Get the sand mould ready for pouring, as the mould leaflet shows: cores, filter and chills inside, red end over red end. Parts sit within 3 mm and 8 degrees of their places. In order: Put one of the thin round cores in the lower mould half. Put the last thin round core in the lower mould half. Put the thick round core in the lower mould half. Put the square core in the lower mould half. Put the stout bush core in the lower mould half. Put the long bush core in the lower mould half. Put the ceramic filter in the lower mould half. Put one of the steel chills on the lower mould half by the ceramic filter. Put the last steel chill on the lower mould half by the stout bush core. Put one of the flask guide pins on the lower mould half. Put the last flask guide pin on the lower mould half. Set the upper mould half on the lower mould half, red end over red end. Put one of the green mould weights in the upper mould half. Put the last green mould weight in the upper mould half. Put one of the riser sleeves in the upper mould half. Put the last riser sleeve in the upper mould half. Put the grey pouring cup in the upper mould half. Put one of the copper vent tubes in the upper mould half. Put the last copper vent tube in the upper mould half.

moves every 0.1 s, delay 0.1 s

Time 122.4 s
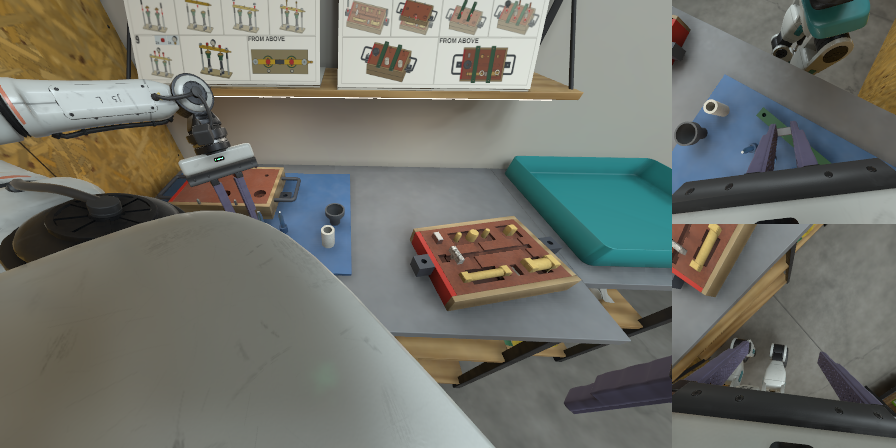C545 R577579243500600500561500421128e610521177 L455594335523592468420499440025e389522300 E552546

L556498494500488498500e511505525
L555498494500488498500e513507527
L555499494500488499500e517508531
L556498494500488499500
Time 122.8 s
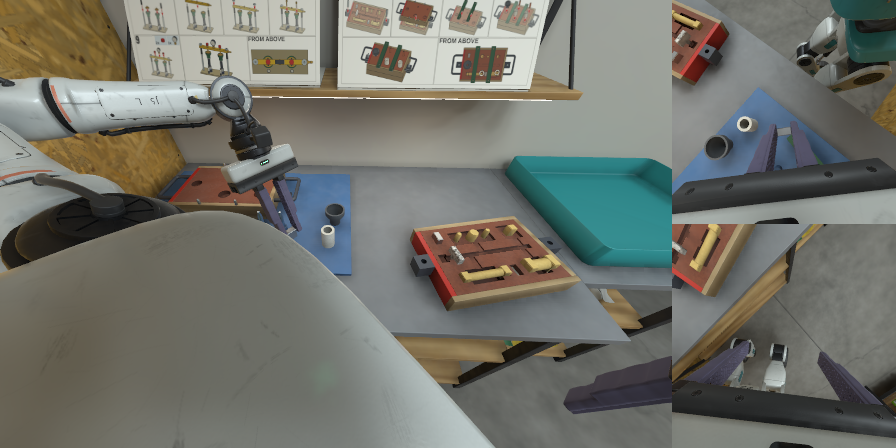C545 R576579243500600500561500421128e610521177 L479593332529592472432500427025e394524312 E552546

L555498494500488499500
L555498494500488499500
L555498494500488499500
L555498493500488499500
